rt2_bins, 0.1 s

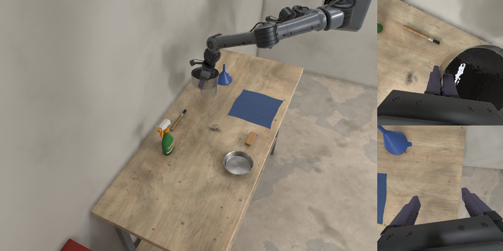R 330 -166 210, 35 -4 -94, 9 -99 7, 94. L 650 347 204, 29 7 -95, 8 -100 -5, 9. Base. Camera 259 1696 1361, 23 -65 -73, -96 -29 -5

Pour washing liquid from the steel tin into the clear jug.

0 128 128 128 128 128 128 0 128 128 128 128 128 128 255 128 128 128
